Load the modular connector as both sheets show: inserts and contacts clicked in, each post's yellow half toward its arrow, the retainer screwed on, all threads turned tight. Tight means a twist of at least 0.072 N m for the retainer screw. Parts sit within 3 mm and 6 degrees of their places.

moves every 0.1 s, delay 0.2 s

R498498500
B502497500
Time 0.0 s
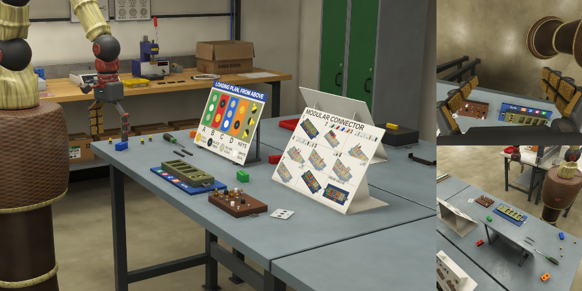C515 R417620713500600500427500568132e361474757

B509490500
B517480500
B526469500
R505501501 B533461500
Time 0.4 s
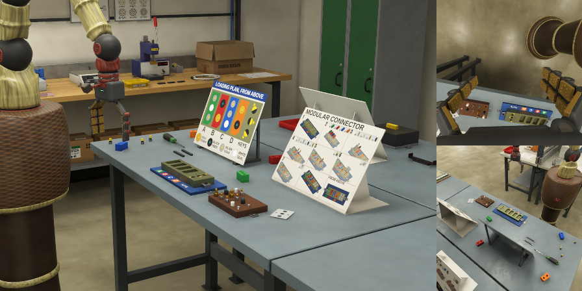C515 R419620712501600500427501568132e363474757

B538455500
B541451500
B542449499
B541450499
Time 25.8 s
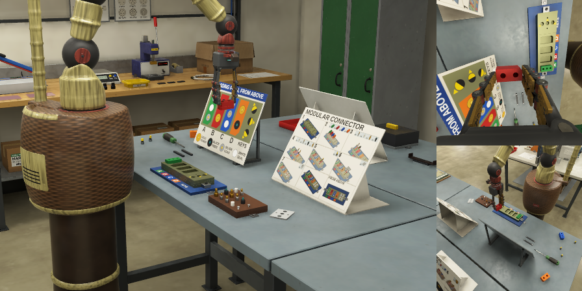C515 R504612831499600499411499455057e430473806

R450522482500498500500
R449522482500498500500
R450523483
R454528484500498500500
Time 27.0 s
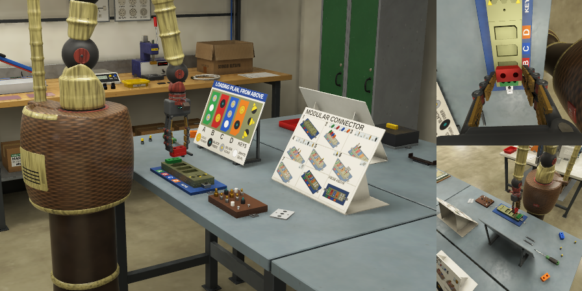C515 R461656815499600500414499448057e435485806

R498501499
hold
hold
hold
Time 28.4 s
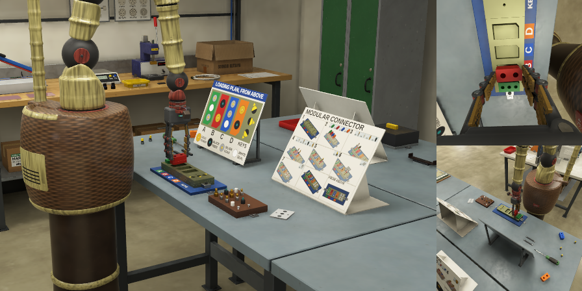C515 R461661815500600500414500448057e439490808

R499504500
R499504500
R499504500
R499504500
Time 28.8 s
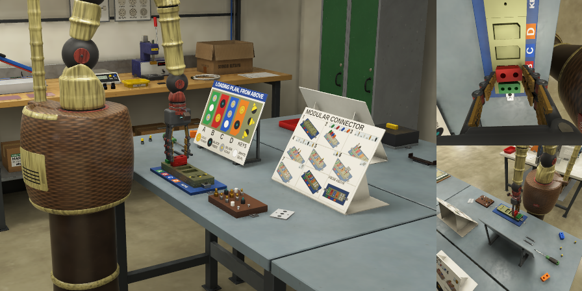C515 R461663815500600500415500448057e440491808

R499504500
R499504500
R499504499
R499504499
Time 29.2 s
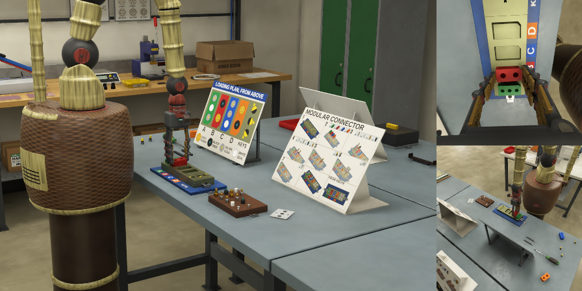C515 R461665815500600500415500448057e441493809

R499504500
R499505500
R499507499
R499508499
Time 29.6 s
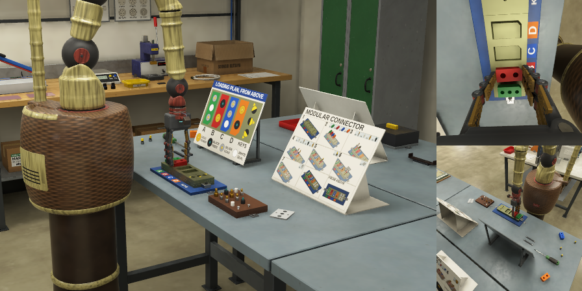C515 R461667815500600499415500448057e442495809

R499510499
R499508499501500500500
R499498499500500500500
R499498499500500500500
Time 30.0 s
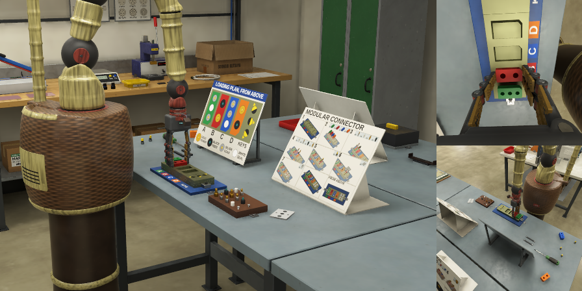C515 R461668816500600499415500448057e443496810

hold
hold
hold
hold
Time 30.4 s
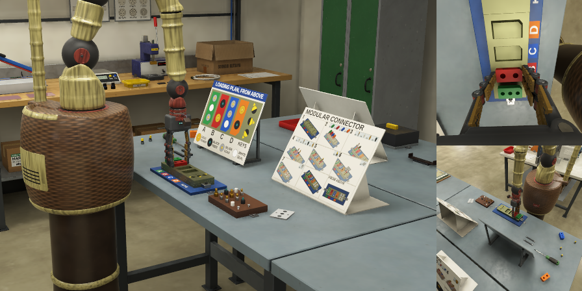C515 R462668816500600500415500448057e444496809

R499497499
R499496499
hold
hold
hold
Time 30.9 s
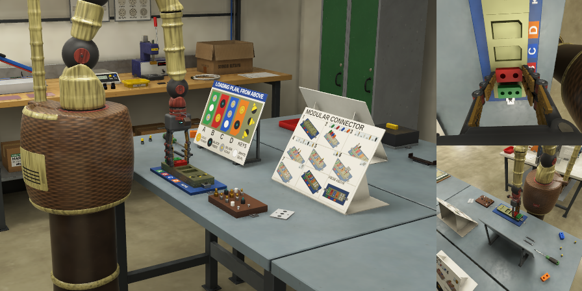C515 R461668816500600500415500448057e443495809

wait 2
R499499499
R499501499
R499502499
R499502499
R499498499
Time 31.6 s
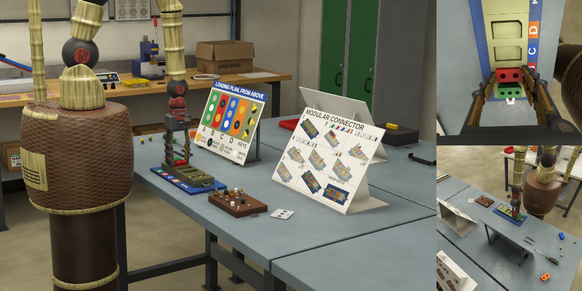C515 R461668816500600500415500448057e444496809

hold
R499499499
hold
hold
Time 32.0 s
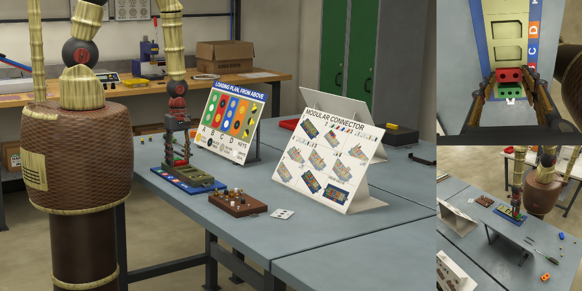C515 R461668816500600500415500448057e443496809

hold
R499499499500500500510
hold
hold
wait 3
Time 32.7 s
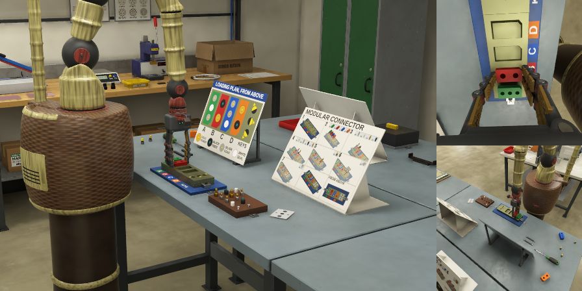C515 R461668816500600500415500448058e444496809

hold
hold
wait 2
R499493500
R498488499
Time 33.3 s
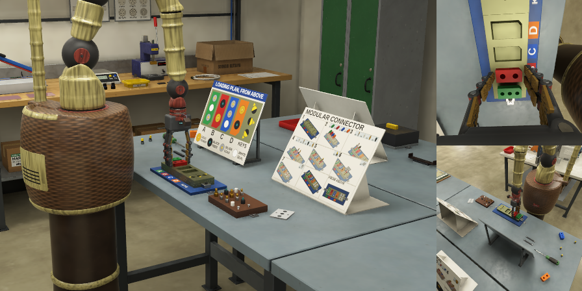C515 R461668815500600500415500448067e444496809

R496485498
R491487495
R484493491
R480499488e494499494
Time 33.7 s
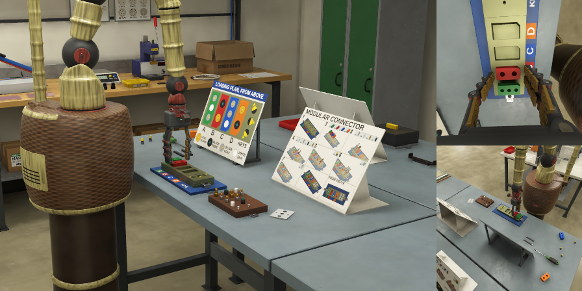C515 R461664815500600500415500448067e441493808

R482502489
R489501492
R494500496
hold
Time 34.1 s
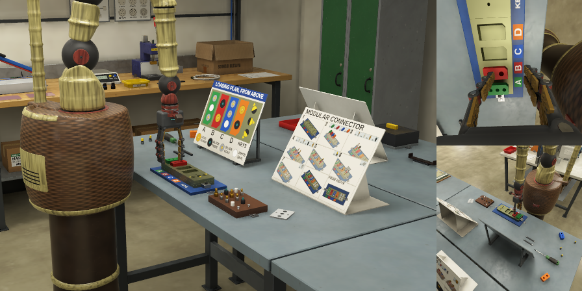C515 R454664811500600500415500448067e438491806

hold
hold
hold
R499500500
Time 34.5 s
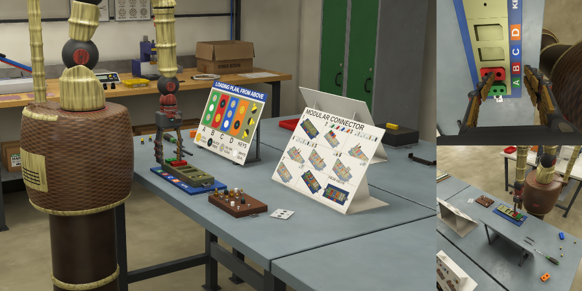C515 R453664810500600500415500448067e438491805

R499502500
R499504500
R499504500
R499504499
R498505499
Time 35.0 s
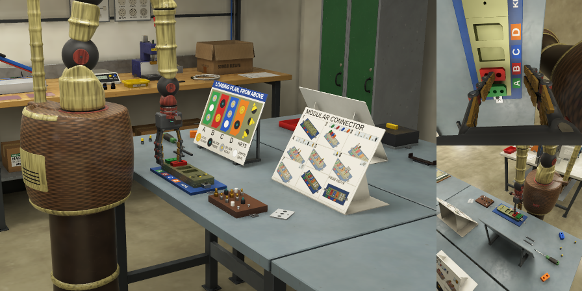C515 R454665810500600500415500448067e439492806

R497507499500500501500
R497508498
R496509498
R496510497
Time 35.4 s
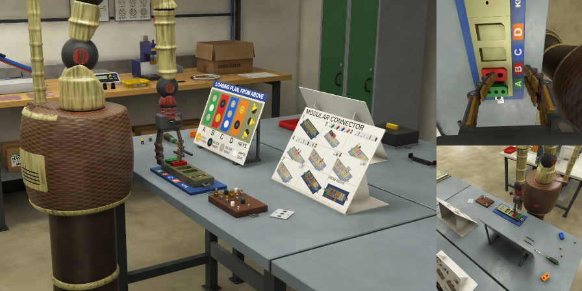C515 R454666811503600501415503447068e440493806

hold
R493508496
hold
hold
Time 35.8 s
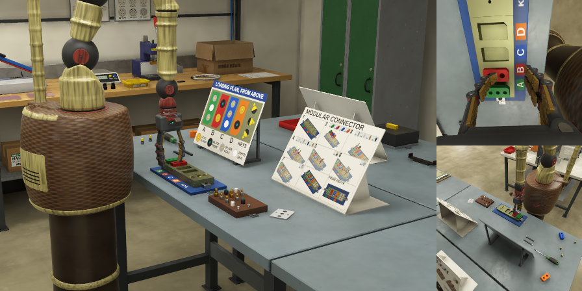C515 R455667811505600501415505447069e443494807

R491502495498501505507
R491497495498500505510
R493489496499499504506
R494480501499498503500
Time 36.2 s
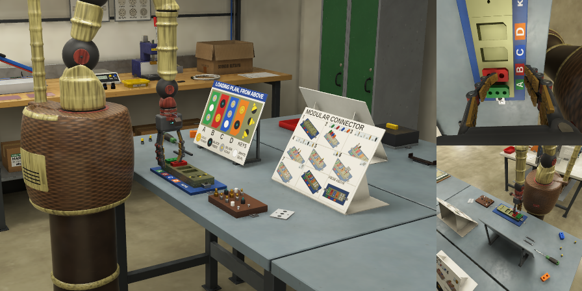C515 R454667811503600501415503448067e442494807

R491473515499495502500
R482474528499493501500
R473485539499492501500
R469497545500492501500
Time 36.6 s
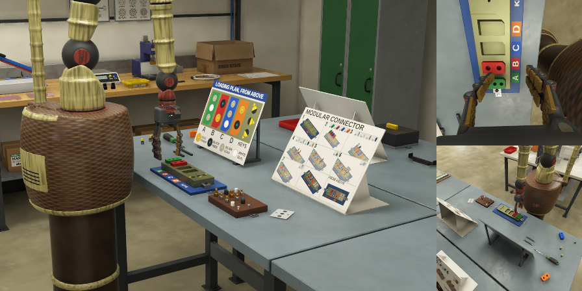C515 R451659814500600500418500443075e435488807

R468503547500491501500
R468504547500491501500
R468503547501491501500
R467503547501491501500
